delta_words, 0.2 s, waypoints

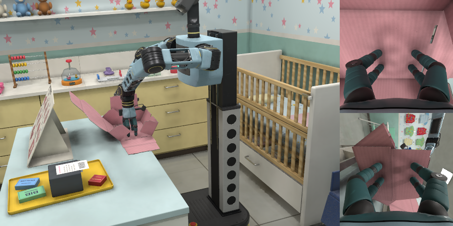R -262 571 1827, 34 -3 -94, 0 -100 3, 57, tips 18 -37 131, 19 37 131, -19 39 132, -19 -37 131. L -235 644 1631, 0 100 0, 31 0 -95, 59, tips 19 38 131, 19 -37 131, -19 -37 131, -19 35 131. Base. Camera 1481, -2 32 95, 100 5 0

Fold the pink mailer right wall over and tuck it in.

R left 2 down 3 near 12 cw 1 open 1t500499500i500500500m500499499r500500500 L down 8 near 1 tipaway 0 close 1t500500500i500500501m500500501r500503501 B500500500
